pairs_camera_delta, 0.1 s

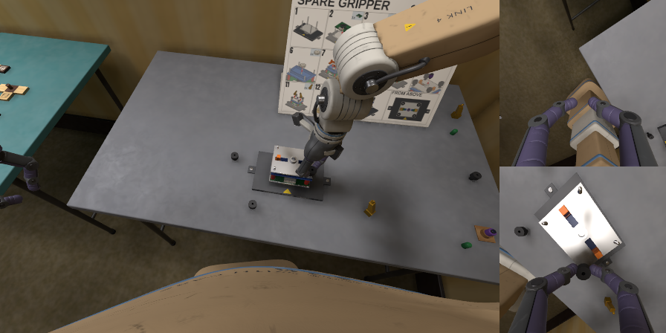R 152 8 590, -1 49 87, 78 -55 31, 15, tips 0 -15 146, 0 17 146. L -422 47 442, 0 50 86, 63 -67 39, 16, tips 0 17 146, 0 -16 146. Base. Head -5 60. Camera 624, 0 -50 -87

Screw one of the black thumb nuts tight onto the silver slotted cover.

R: position x=+1 y=+0 z=-1 rotation rx=-0.1 ry=+15.2 rz=+26.4 grip=-15 thumb thumb_x=+0 thumb_y=+16 thumb_z=-8 index index_x=+0 index_y=-23 index_z=-10 | L: position x=+0 y=+0 z=+0 grip=+1 thumb thumb_x=+0 thumb_y=-1 thumb_z=+0 | base forward=+0 left=+0 turn_left=+0.0
